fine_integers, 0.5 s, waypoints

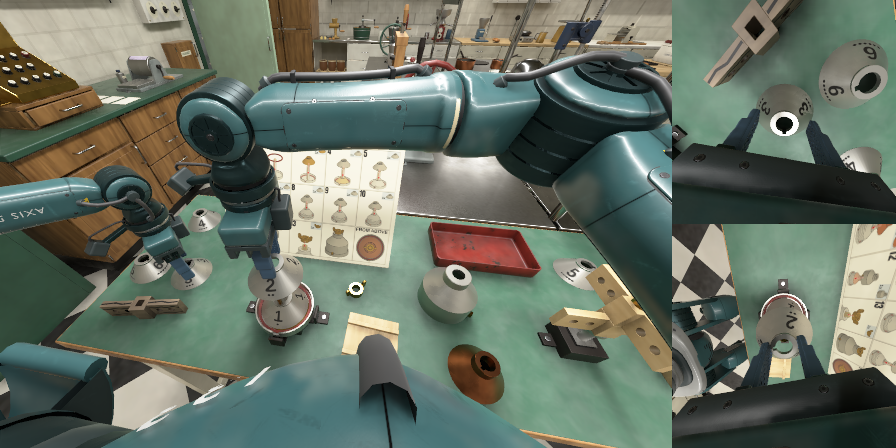R 314 147 1064, 0 -1 -100, 98 19 0, 36. L 373 404 922, 0 -2 -100, 68 73 -1, 66. Base. Camera 111 12 1353, 71 11 -69, 15 -99 0
31417,14657,106427,19944,24243,-87,3584,37338,40423,92190,11520,29103,-251,6575,0,0,0

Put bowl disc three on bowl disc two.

31313,14673,101513,19896,24276,-60,2638,37338,40439,92102,11514,29082,-242,404,-3,-22,-1
